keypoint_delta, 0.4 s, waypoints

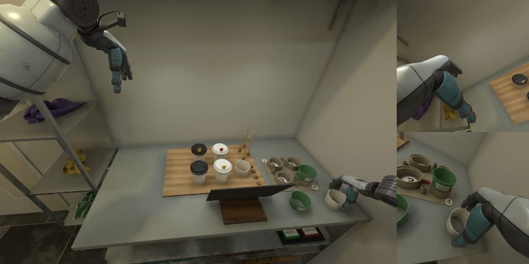R 673 690 425, -2 100 0, 31 0 95, 96, tips 21 0 154, 34 117 155, 10 115 155. L -276 185 574, 0 100 0, 12 0 -99, 119, tips 22 14 152, 30 -130 154, 6 -130 154. Base. Camera 746, 0 58 81, 100 0 0

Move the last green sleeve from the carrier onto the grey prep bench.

R484443523506501491493500511t500497500i500503500m500505500 L500500499 B500500500
